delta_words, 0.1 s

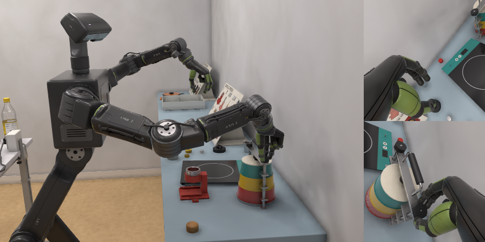R 272 470 1256, 0 100 0, 58 0 82, 25, tips 16 27 125, 24 68 126, 6 66 125, -10 40 66, -22 39 59. L 74 323 1744, 0 100 1, -96 0 28, 35, tips 15 -22 125, 24 -71 125, 6 -71 125, -10 -41 66, -21 -39 59. Base. Camera 664, -1 26 97, 100 3 0

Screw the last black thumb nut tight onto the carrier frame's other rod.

R left 1 cw 19 close 17t501518494i499489497m500493497r500500497l501501498 L left 1 tipaway 0 close 1t500501500i500501500r500500500l500500500 B500500500
